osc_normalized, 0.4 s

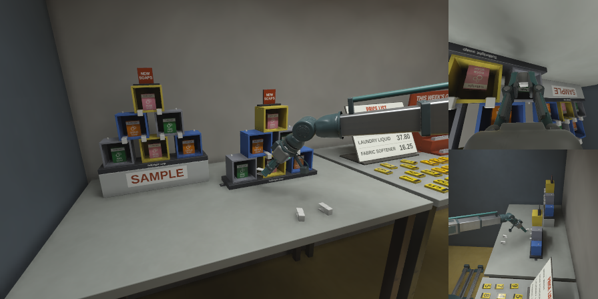R 768 525 87, 53 31 -79, -50 86 0, 17. Base. Camera 75 904 400, 92 -27 -27, -30 -95 -4

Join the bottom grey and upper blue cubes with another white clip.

[0.062, 0.129, 0.191, 0.001, -0.007, -0.570, 0.80, 0.000, 0.000, 0.000]
